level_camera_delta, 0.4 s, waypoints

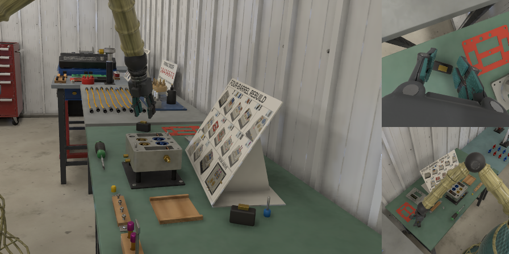R -171 331 1470, 12 93 35, 94 0 -33, 48. Base. Camera 413, 1 26 97, 100 -6 0

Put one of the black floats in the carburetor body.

R502519499500503500500
